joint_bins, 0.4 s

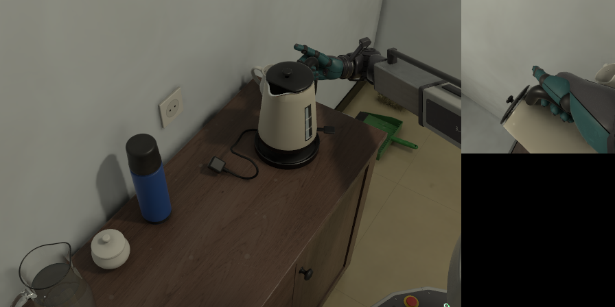R joints 36 68 198 99 -98 -18, 648 -164 1009, -11 98 19, 99 10 7, 0, tips 64 95 79, 21 39 77, 5 31 68, -11 29 63, -27 35 66. Torso joints 702. Camera 137 808 1959, 41 -52 -75, -81 -58 -4

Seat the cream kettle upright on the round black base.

128 126 129 128 127 124 0 128 128 128 128 128 128 128 128 128 128 128 128 128 127 127 128
